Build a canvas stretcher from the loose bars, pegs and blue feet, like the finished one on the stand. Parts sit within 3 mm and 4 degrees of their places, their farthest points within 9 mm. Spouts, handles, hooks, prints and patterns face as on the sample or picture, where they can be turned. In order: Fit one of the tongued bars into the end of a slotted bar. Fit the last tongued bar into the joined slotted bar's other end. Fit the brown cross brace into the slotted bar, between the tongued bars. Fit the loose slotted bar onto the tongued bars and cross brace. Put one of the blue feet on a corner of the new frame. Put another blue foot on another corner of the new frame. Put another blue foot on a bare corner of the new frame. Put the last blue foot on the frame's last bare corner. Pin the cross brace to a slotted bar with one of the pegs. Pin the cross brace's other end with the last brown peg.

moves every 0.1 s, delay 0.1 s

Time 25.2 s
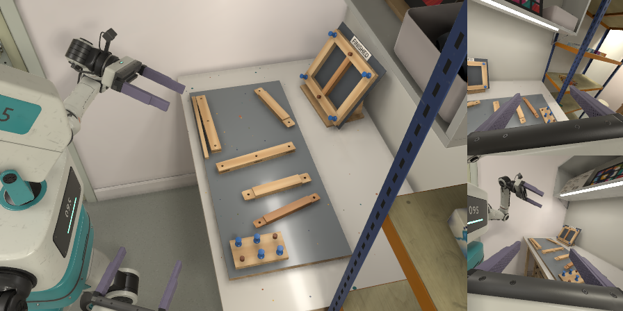C550 R451736369526507596597498474128e387788289 L462695459590529469482459410128e389734527

hold
B500500502
B500500509
B500500517
B500500526
B500500534
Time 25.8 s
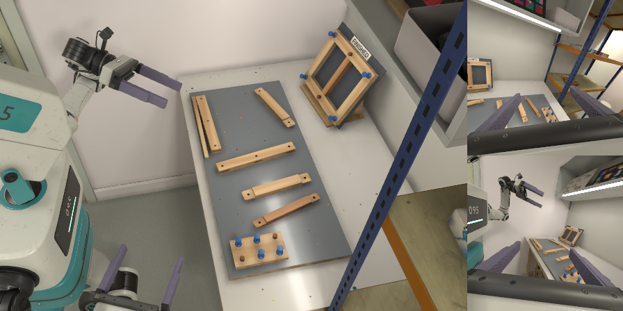C550 R451736372523507597597499478128e389788289 L460695463592529472485459410128e385734527

R500500501 L499500501 B500500542
B500500549
B500500556
B500500562
B500500568
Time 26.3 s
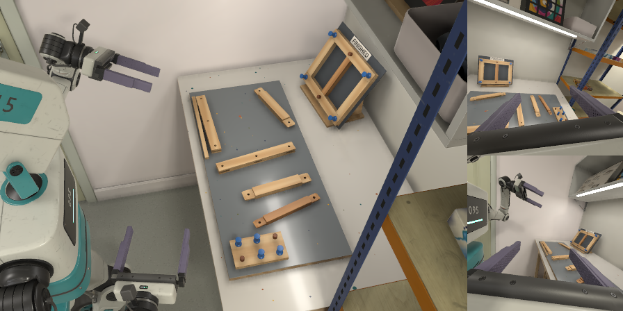C550 R453736386507507600600498493128e406788295 L447695477595529487500459409128e362734529

B500500572
B500500575
B500500578
R500500500 B500500580
B500500581
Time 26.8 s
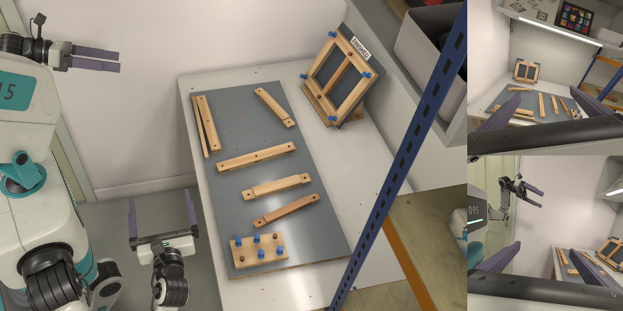C550 R450736414476507597597499524128e431788310 L416695498594529516528459413128e324734523

L499500500 B500500581
B500500581
B500500579
B500500576
B500500572
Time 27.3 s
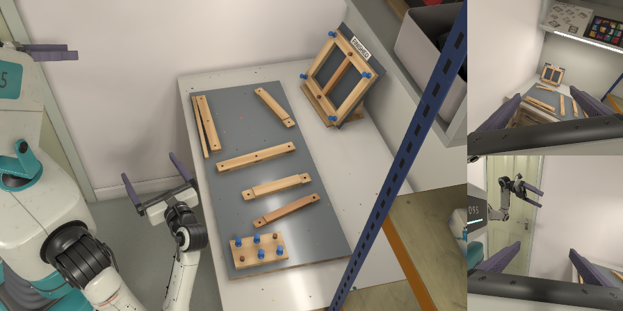C550 R440736436450507586586498550128e452788334 L384695508586529542550459424128e286734504

B500500567
B500500562
L501500501 B500500556
B500500550
B500500542
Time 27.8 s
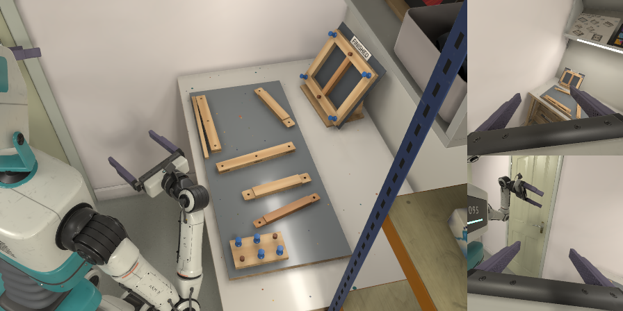C550 R425736455429507570570498571128e463788358 L352695509572529563569459440128e260734481

B500500535
L501500500 B500500527
B500500518
R501500499 L501500500 B500500509
B501500500
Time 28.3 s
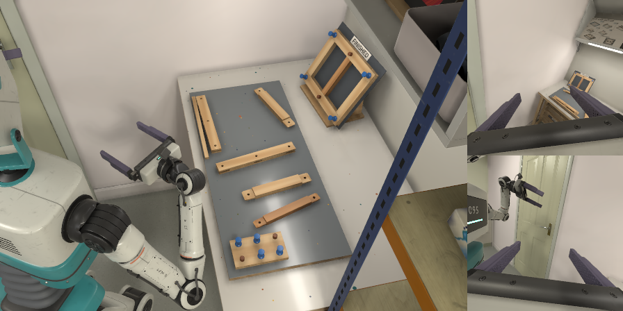C550 R418736461422507562562498578128e466788370 L340695508565529570575459448128e249734467

B504500491
B508500482
B512500473
L501500501 B517499464
R501500500 L502500500 B521499456
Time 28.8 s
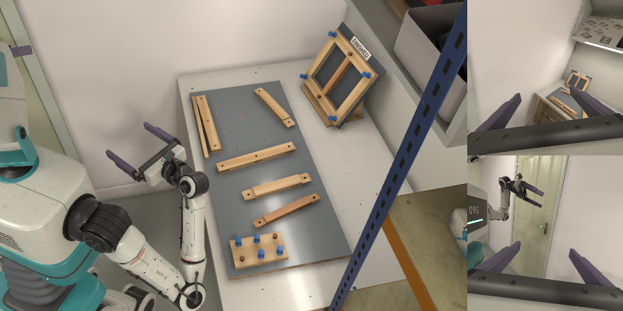C550 R424736461426507567567498574128e467788368 L348695512569529567572459443128e254734475

B524499448
B526499441
B529498435
B532498430
B534498425
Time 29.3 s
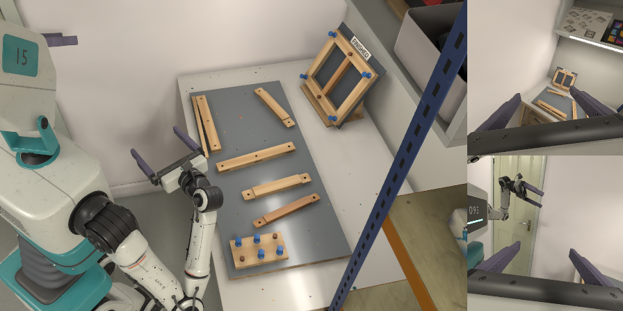C550 R442735459440507580580498560128e466788360 L378695524580529552559459431128e279733508

B535497422
L501500500 B536497421
R501500499 B536497420
B536497420
B535498421
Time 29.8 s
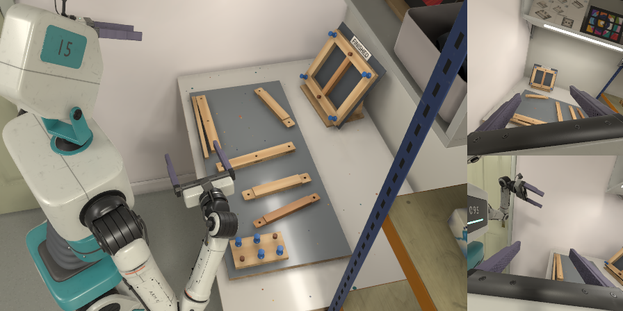C550 R472736449469507595595498531128e462788348 L432695531593529523534459415128e327733544

B534498424
B533498428
B531498432
B528498437
B525498444
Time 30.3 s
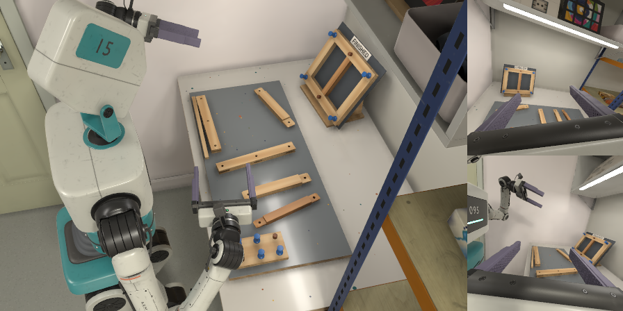C550 R493736433497507600600499503128e455788338 L478695523596529497509459409128e382733565

L498499500 B522499452
B519500460
R499500501 B515500468
B510500476
L499500500 B506500485
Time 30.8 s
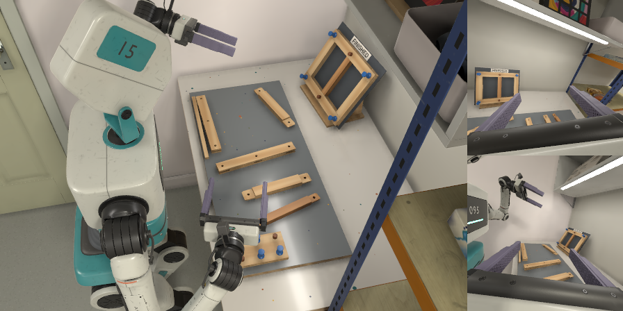C550 R502736422512507599599499488128e450788333 L500695513594529482495459409128e417733569

R499499501 L498500501
hold
hold
hold
hold
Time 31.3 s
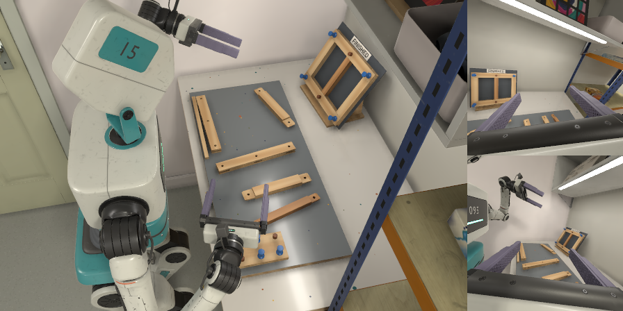C550 R503735420514507599599498486128e449788333 L503695511594529480493459409128e423734569

L506505502500500501460
L513512503501499503460
L524522504502498505460
L532528503503498506460e496489501
L531531497503498506460e511495500
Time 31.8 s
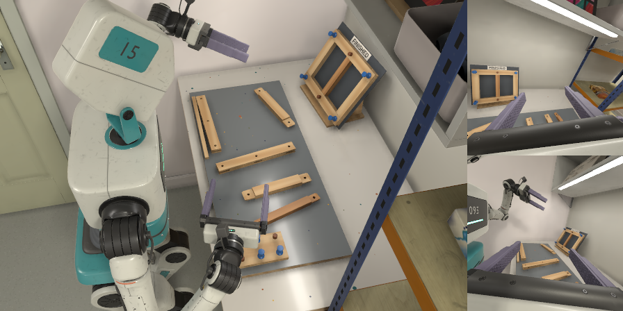C550 R503735420514507599599498486128e449788333 L511702513592535482497461408092e422733570

L525529490503497506476e530503498
L522529485503498506500e543508492
L523534479503498507500e548510488
L523540474503497509500e550508485
L522542472504496509500e550506480
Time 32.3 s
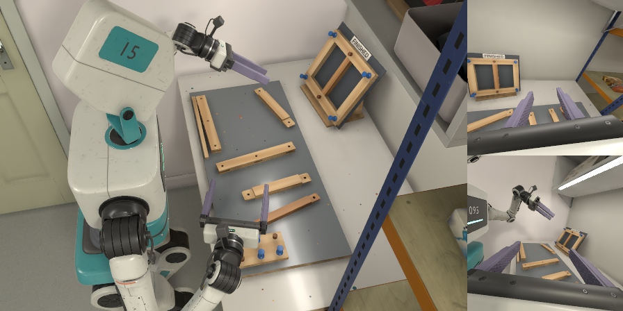C550 R503736420514507599599498486128e449788333 L525720505587547488505467406060e438734567

L522542472504497509500
L521544472504497510500
L520545473504497510500
L518545474504497510500
L516546475504496510500
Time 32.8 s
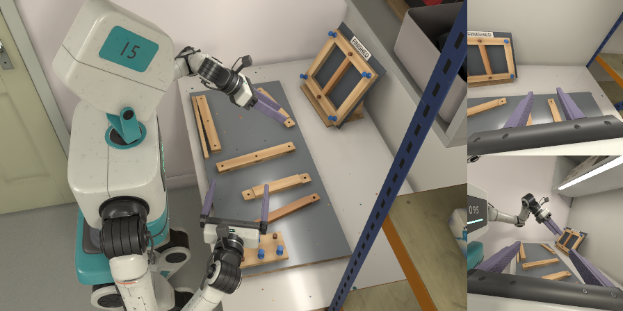C550 R503736420514507599599498486128e449788333 L536741491579561497516475404060e463740553

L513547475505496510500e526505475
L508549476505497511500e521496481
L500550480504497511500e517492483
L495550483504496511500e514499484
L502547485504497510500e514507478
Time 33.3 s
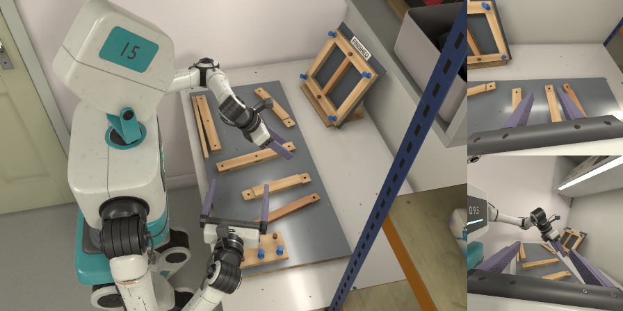C550 R503735420514507599599498486128e449788333 L541771477563577509527489404060e476741540

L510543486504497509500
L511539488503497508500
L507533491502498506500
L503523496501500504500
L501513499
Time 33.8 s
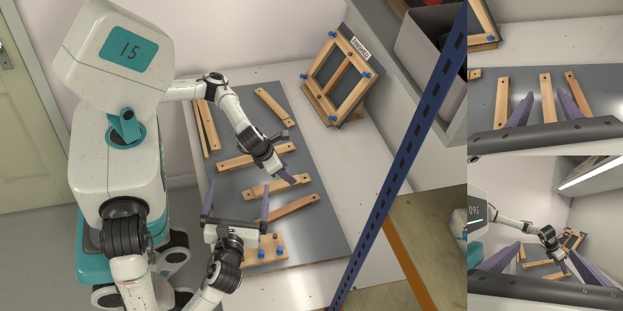C550 R503735420514507599599498486128e449788333 L545792471550585518533500406060e483746528

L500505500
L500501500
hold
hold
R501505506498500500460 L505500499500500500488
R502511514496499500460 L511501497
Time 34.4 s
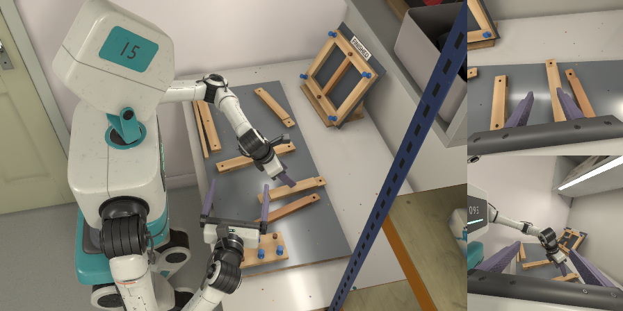C550 R503735420514507599599498486128e449788333 L545794471550585517532500405060e482748528

R503519526493498501460 L519501495
R503526536490498501460 L524502495500499499500
R500529543488498501460 L526503494
R496529546489499501460e530499517 L524505495
R491527547489499500460e528504526 L516511497
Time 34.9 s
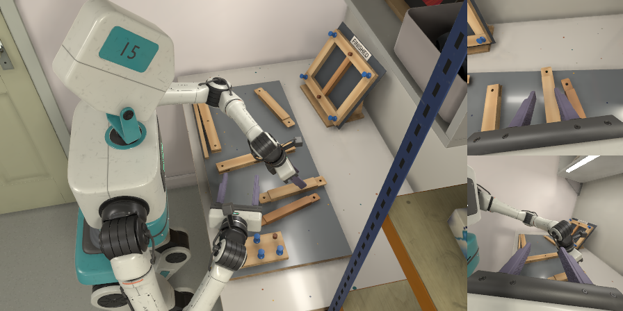C550 R504746436511521597599498490064e459786334 L555796468550585518534500406048e486747522

R487525546490498500460e526504531 L508516499499500499460
R484522540491499501476e520504530 L503515501500500500460
R484518532493499501500e514504527 L500513501500500500490
R488513523495499500500e509504521 L500514501500500501490
R493510515496499500500 L500514501500500502490
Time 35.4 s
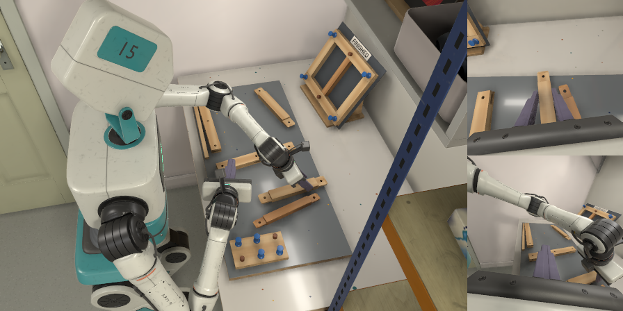C550 R497758457508537593600497492000e471788349 L560799467551584518534500406035e486748519

R498505508498500501500
R501502502
hold
hold
hold
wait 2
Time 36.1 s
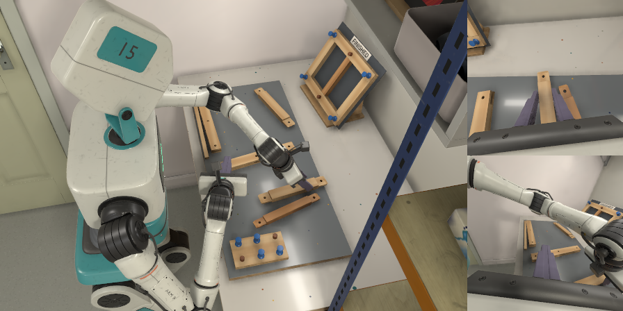C550 R494761463507541591600497493000e473789353 L560799467551584518534500406035e486748519

hold
R503501501
R504501501
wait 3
L500507501
L500502500499500502518
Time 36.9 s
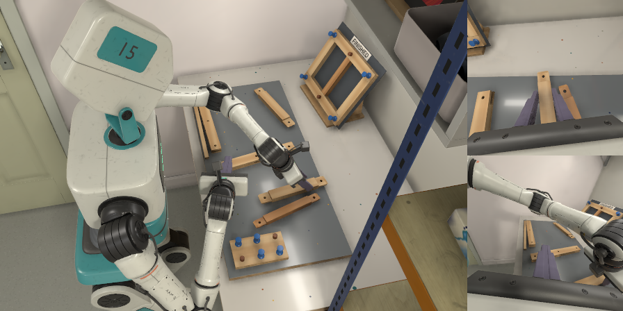C550 R495762463507541591600497493000e473789353 L560799467551584518534500406035e486748519

L500500500
hold
hold
hold
hold
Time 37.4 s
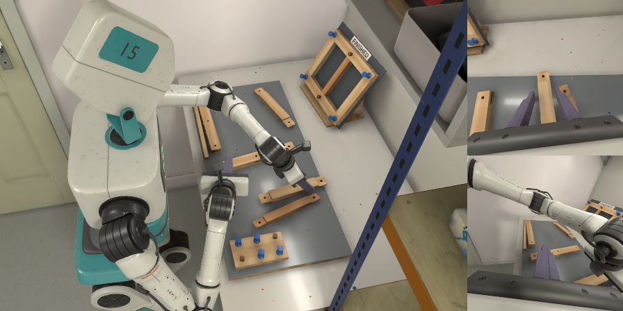C550 R495762463507541591600498493000e473789353 L560799467550585518534500406053e487748519

L500499500
L500493500
L500486500500500500495
L500483500
L500484500
L500490500
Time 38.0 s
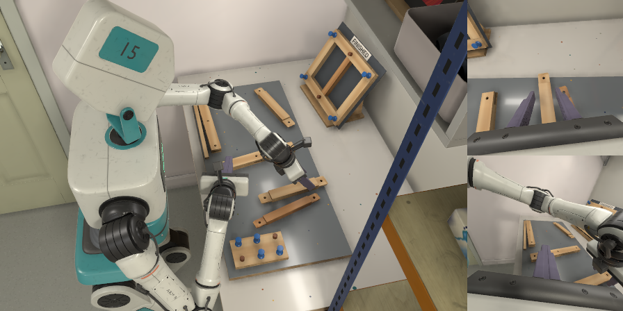C550 R495762463507541591600498493000e473789353 L560794467550585518534500406050e487746519

hold
hold
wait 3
L497503499
L492507497500501501500
L488512496499501503500
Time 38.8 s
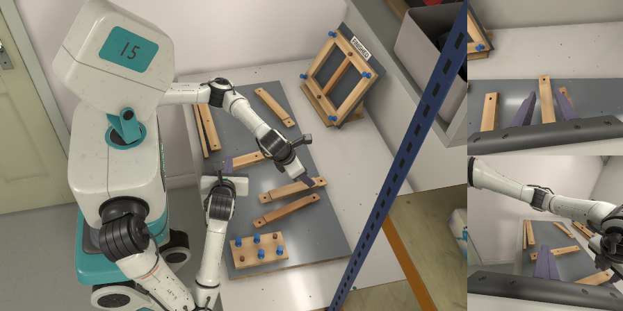C550 R495762463507541591600498493000e473789353 L560792467550585518534500406048e488745519

L487516496499500504500
L493518498
L499518499500500501460
L502515500500500501460
L502509500500500501460
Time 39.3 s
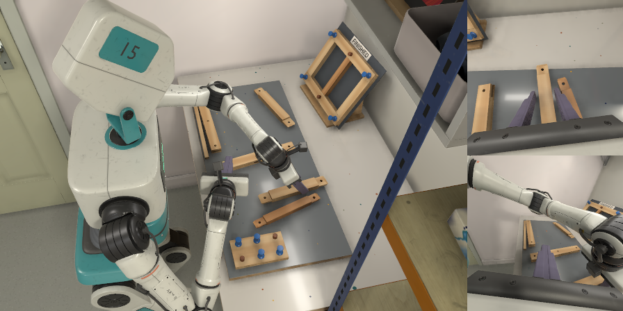C550 R495762463507541591600498493000e473789353 L555800466546587517533500406048e486749519

L501504501500500500500
hold
hold
hold
L500500500500500500460
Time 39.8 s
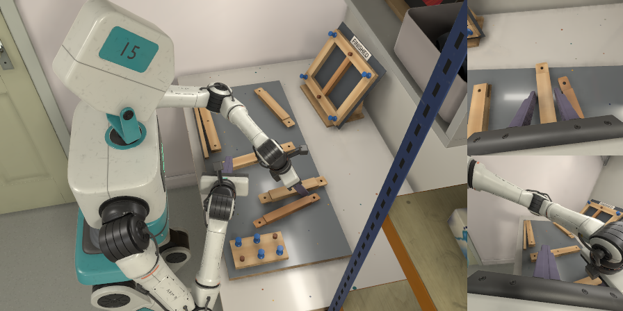C550 R495762463507541591600498493000e473789353 L556803466546587517533500406045e486750519

L500500500500500500490
L500500500500500500490
L500500500500500500490
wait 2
R496504505498499500500 L500495500
R491509511496499500500 L500489500
R484516520494499500500 L499480502
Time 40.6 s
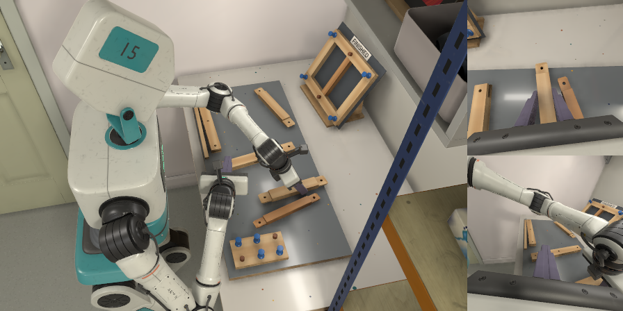C550 R494763464507543590600498494000e473789354 L556801466546587517533500406035e486749519

R478522527492499501500 L496474506500501500500
R474525532490498501500 L490477518499502500500
R473527534489498501500 L483485531499502500500
R473528535489498500500e500501542 L478493540500503501500
R472528533489498500500e496501541 L476498543501503501500
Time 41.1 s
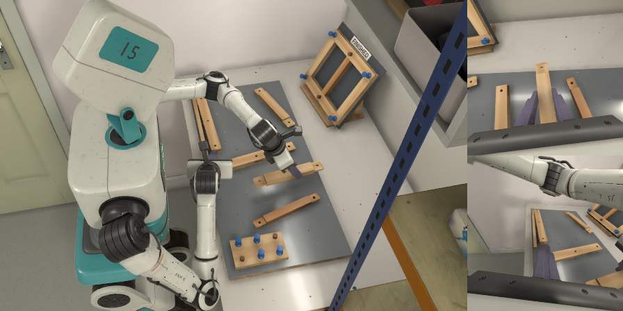C550 R482776481503557582600498497000e476790370 L551791476547587514530499405035e483745528

R475529530490498501500 L475500544500503501500
R478531527490498501500 L475500544500503501500
R483533521491498501500 L475500544500503500500
R487534515492498501500 L475501544500503500500
R492533509493499501500 L476501543500503501500
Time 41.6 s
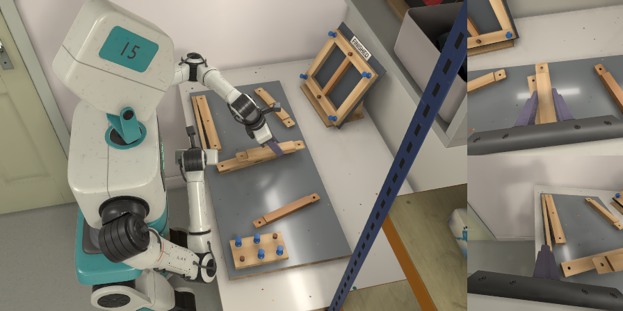C550 R470793496500572570600499501000e474790388 L537791500548587511524500403035e465744551

R495529504494499500500 L477503540500502501500
R498521501 L481507534500502500500e460489521
R500512500499500500500 L485510527500502500500e467490515
R500506500 L491510516
L496510506
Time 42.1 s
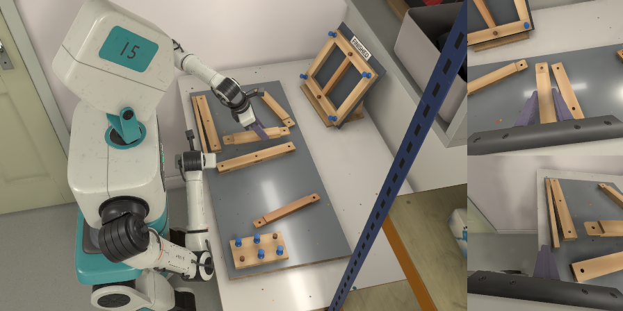C550 R468805497499577564600500502000e472790389 L527794519548587509520500402035e442739565

hold
L500501501
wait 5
R499499500
R498499500
hold
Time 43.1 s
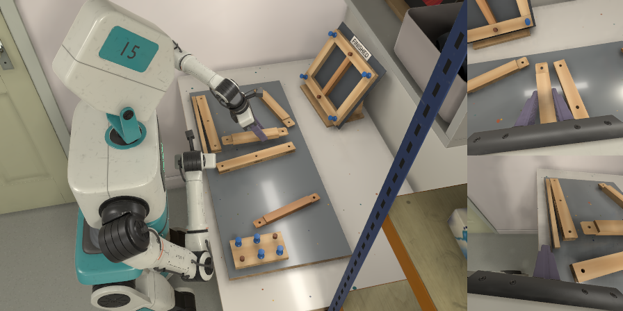C550 R468805497499577564600500502000e472790389 L526796520548587509520500402035e440739565

hold
hold
R500501500 L500504499
R500503500 L500509499501501500500
L499515500
L499516500
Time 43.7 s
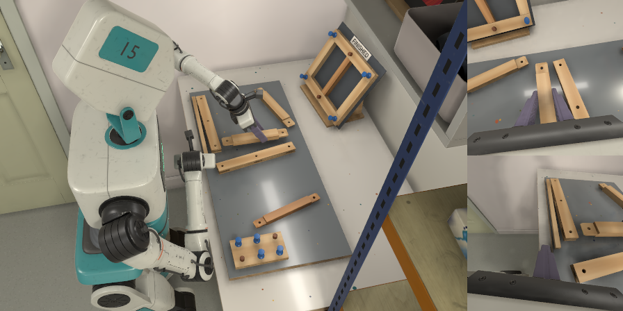C550 R467805498499577564600500502000e472791389 L526798519548587510519500402035e440739565

L495511499
R501500500 L491505498
R504500500 L489501498
R506500501 L489500498
R506500501 L489501498
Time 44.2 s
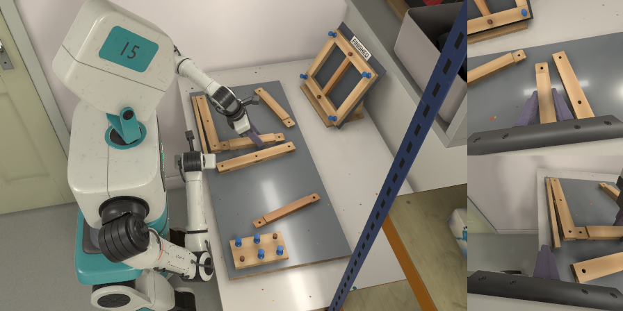C550 R468806498499577564600500502000e472791389 L523803519548587510519501402035e438741566

R505500501 L489501497
R504500501 L491501498
R503500500500500500500e498501501 L492502498
hold
hold
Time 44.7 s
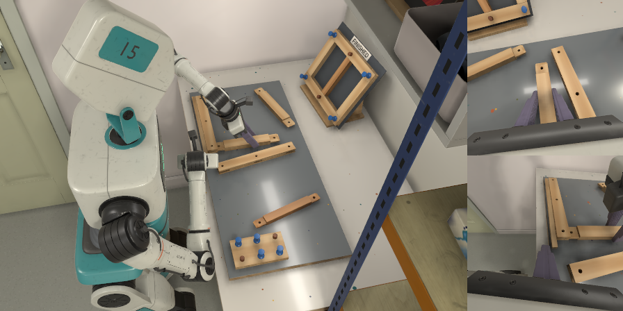C550 R470806498498577564600500503000e472790389 L519803518548587510519501402035e435740566

hold
L494501499
L490501499
L486501498
L484502497
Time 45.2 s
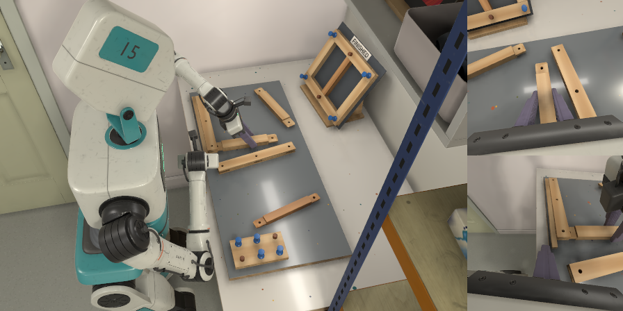C550 R470806498497577564600501503000e472790389 L517803518548587510519501402035e434740567

R504500501 L485502497500500501500
L489502497
R505501501 L493502498
hold
hold
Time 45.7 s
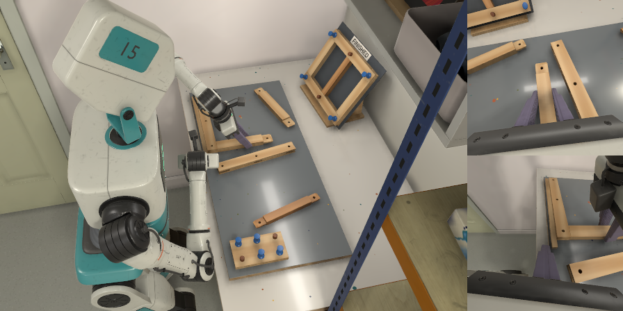C550 R470806498497577564600501503000e472790389 L512802517549587510520501402035e431739567

R500500500 L496502498
R496500499 L499502499500500501517
R495500499
L499500499
hold
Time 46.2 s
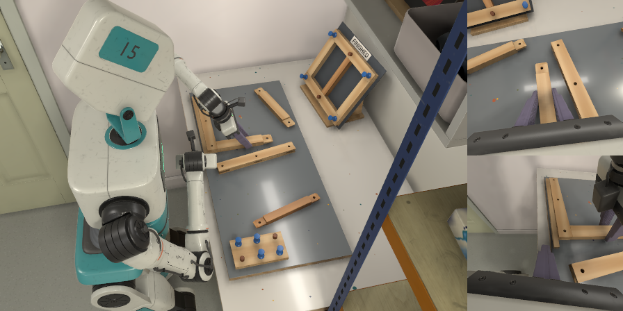C550 R468806498498577564600500502000e472791389 L512803517548587510520501402045e432739567

hold
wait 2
L500495500
L500489500500501500500
L501480501500505500500
L503473503500510500508
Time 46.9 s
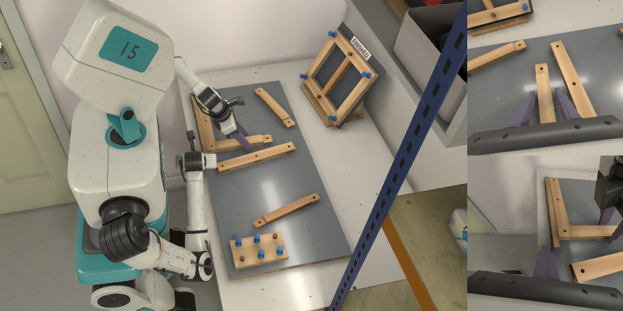C550 R468806498498577564600500502000e472791389 L512801517548587510520501402052e431738568

L508474508499514500500
L513480514499517499500
L517486519499519499500
L518490521499519498500
L519494522499519498500
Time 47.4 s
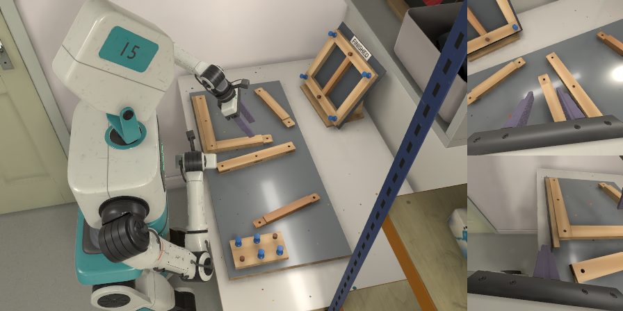C550 R468806498498577564600500502000e472791389 L517789522549587496492500400060e423730570

L520497523500519498500
L520499523500520498500
L519500523499520498500
L519500523499519498500
L519500523500519499500
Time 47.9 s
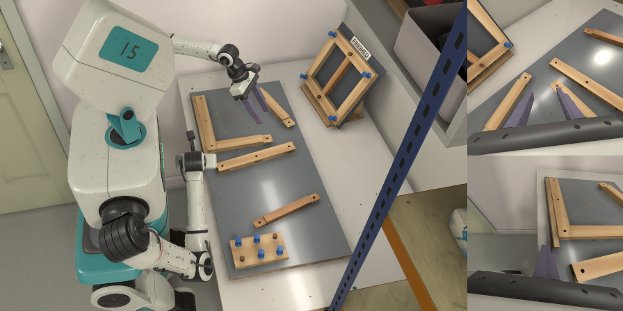C550 R468806498498577564600500502000e472791389 L528787535547585476457498410060e423730570

L519500523501519499500e526505496
L519502523500519498500e530506494
L520503524500519498500
L519506523500519498500
L516511520501518498500
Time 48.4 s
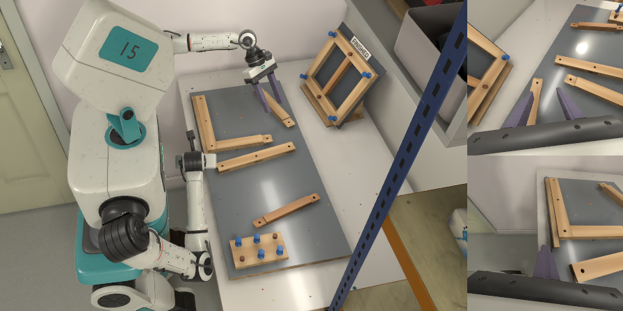C550 R468806498499577564600500502000e472791389 L538788547537584459428498431060e439735566

L513515517501515499500
L507515511501509499500
L503512505501504499500
L500507503
hold
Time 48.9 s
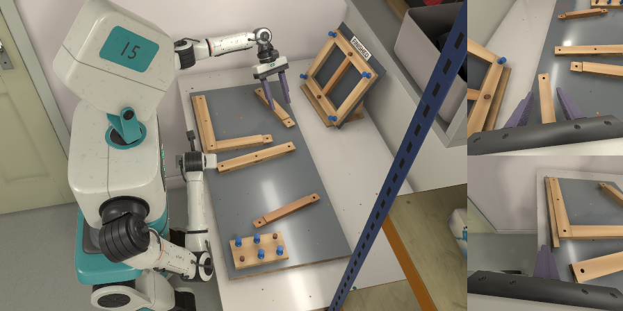C550 R468806498498577564600500502000e472791389 L544794554528583451413500450060e455738559

hold
hold
hold
L500504499
L501509498
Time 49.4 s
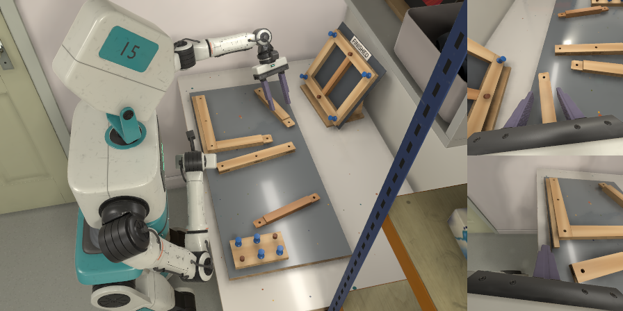C550 R468806498498577564600500502000e472791389 L544795554528583452414500450060e455738559

L502515497500500501500
L502517497500500501460
L501515497500500500460
L501510498500500500460
L501504499
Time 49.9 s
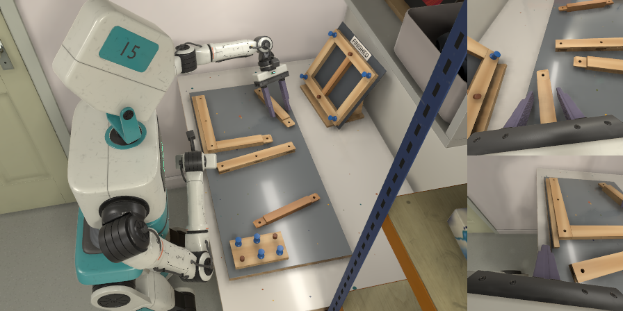C550 R468806498498577564600500502000e472791389 L545802553528583452414500450060e456740558

hold
L500500500500500500460
L500500500500500500490
L500500500500500500490
L500500500500500500490
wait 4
R498500504 L500494500
R496500509 L499488500500499500500
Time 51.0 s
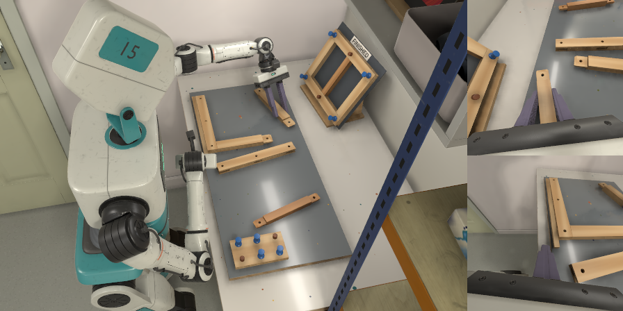C550 R468806498498577564600500502000e472791389 L545803552528583452413499450035e457741557

R494499518 L498480502500496500500
R492499526e510488521 L497475504500492500500
R492499530e520481524 L493479508500487500500
R494499529e520479523 L488487512500483500500
R495498522e513483518 L484493515499481500500
